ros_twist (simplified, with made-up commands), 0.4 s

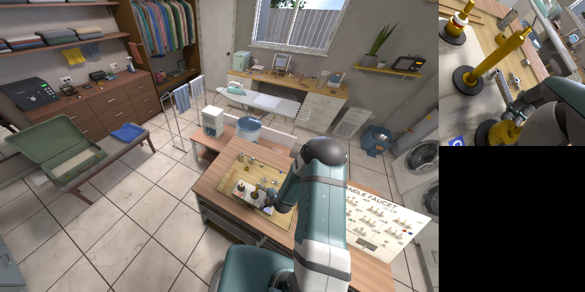R 479 32 77, 3 -13 -99, 97 23 0, 30, tips 15 23 125, 24 67 126, 7 68 125. Base. Camera 17 199 941, 66 22 -71, 32 -95 0

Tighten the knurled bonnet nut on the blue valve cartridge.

twist: {linear: {x: 0.001, y: -0.002, z: 0.001}, angular: {x: 0.37, y: 0.04, z: -0.54}}
gripper: {position: 0.011}
thumb: {thumb_x: 0.007, thumb_y: 0.073, thumb_z: -0.023}
index: {index_x: -0.006, index_y: -0.030, index_z: -0.010}
middle: {middle_x: -0.003, middle_y: -0.024, middle_z: -0.012}
cmd_vel: {linear: {x: 0.000, y: 0.000}, angular: {z: 0.000}}
